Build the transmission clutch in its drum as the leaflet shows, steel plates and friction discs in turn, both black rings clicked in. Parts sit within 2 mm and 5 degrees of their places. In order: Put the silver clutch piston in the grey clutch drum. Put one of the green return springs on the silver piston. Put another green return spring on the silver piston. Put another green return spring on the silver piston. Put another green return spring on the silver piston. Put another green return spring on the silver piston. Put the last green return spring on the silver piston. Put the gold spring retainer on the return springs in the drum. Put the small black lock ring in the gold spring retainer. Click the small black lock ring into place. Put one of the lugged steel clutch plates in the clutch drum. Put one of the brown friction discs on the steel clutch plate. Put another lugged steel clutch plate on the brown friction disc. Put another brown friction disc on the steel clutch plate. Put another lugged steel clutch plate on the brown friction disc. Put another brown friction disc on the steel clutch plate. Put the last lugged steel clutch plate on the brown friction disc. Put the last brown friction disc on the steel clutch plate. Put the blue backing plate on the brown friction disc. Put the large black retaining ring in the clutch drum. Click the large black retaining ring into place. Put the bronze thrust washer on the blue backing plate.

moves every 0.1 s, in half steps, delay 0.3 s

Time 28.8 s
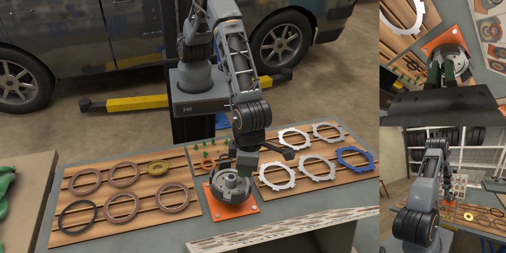C539 R535640371500600500483500401011e516540437

R500518500
R500514500
hold
R500502500
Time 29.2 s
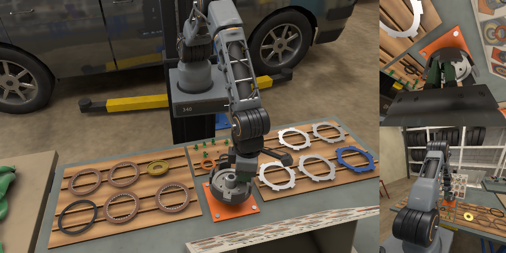C539 R535645371500600501483501401011e517542436

hold
hold
R500500500500500500506
hold
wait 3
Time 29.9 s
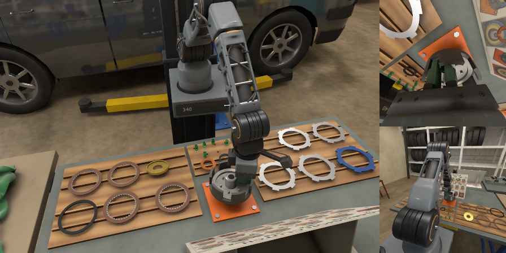C539 R535646371500600500483500402011e517543435

hold
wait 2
R500488500
R500476500
R500464500
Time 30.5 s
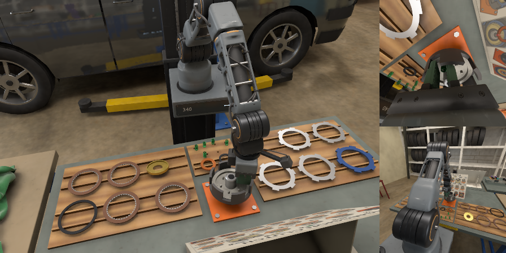C539 R535646371500600500483500402017e517543435

R497460505501500502503
R482466524
R466476549500500500500
R453488569
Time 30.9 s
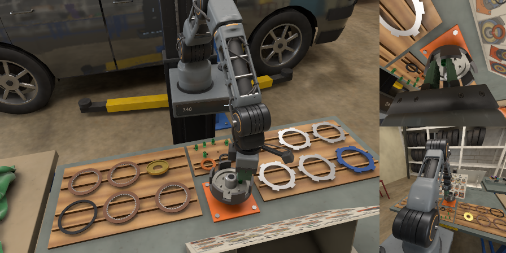C539 R534638372499600500483500401017e516539438

R445498579
R442504584
R440508585
R444520582
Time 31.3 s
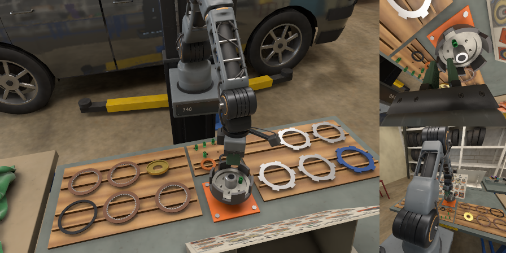C539 R525636385500600500483500402020e511530448

R445532579
R450546574
R451556571
R454558567
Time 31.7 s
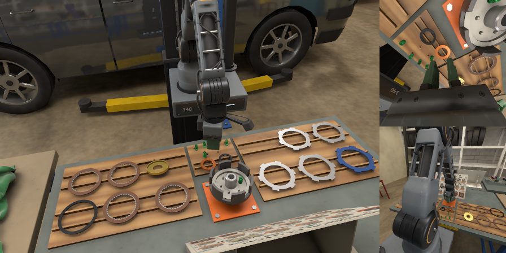C539 R511641405500600500483500401020e506524457

R457554562
R467542546
R481526528
R491512513
